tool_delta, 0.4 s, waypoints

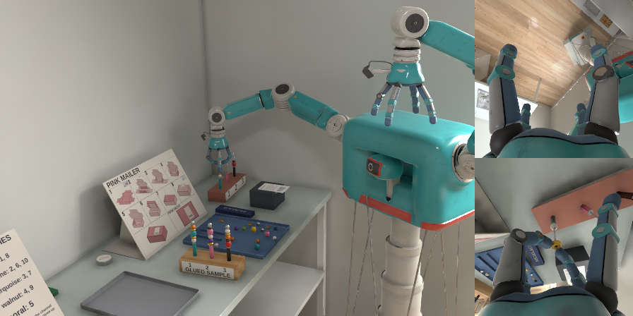R -106 734 2162, 1 100 0, 100 -1 4, 11, tips 0 -12 110, 86 0 116, 0 12 111, -88 0 115. L 377 314 1231, -1 100 0, -75 -1 67, 126, tips 0 73 123, 73 0 123, 0 -73 123, -73 0 123. Base. Camera 1713, -1 31 95, 100 4 0

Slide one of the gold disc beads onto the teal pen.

R499500500500499500497t500501499i504500497m500498499r498500498 L500500500500499501500 B500500499
